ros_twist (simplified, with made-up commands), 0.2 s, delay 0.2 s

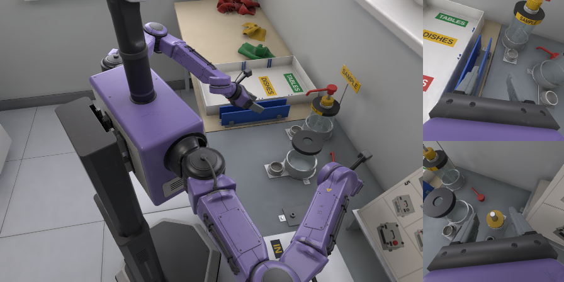R 485 -399 198, 70 15 -69, 21 -98 0, 68. L 534 66 144, 73 -23 -65, -30 -95 0, 62. Base. Camera -161 -609 962, 39 55 -74, 82 -57 0

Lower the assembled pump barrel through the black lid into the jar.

right_twist: {linear: {x: 0.000, y: 0.000, z: 0.000}, angular: {x: 0.00, y: 0.00, z: 0.00}}
right_gripper: {position: 0.068}
left_twist: {linear: {x: 0.050, y: 0.142, z: 0.044}, angular: {x: 0.01, y: -0.06, z: 0.20}}
left_gripper: {position: 0.062}
cmd_vel: {linear: {x: 0.000, y: 0.000}, angular: {z: 0.00}}
